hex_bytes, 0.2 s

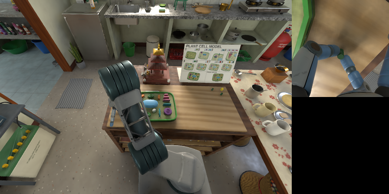R -178 707 420, 0 100 0, -96 0 29, 9, tips 0 -15 157, 123 0 140, 0 13 157, -121 0 140. Base. Camera 742, 0 80 60, 100 0 0

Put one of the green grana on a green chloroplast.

800802790800800800FFF8008238007E18008118007E47FC80A80080F800800800
